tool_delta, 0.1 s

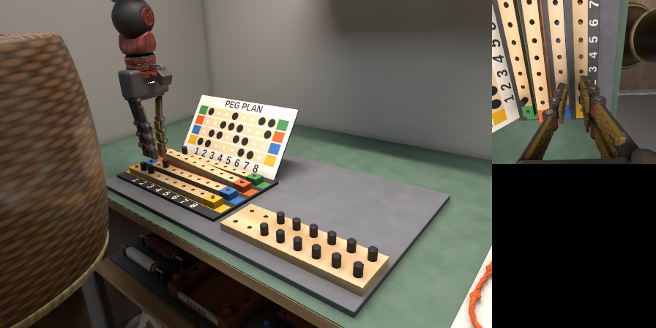R -226 288 811, 1 100 0, -67 0 -74, 20. Camera 386, -2 39 92, 100 6 0

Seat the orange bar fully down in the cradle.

R527458494499494499514
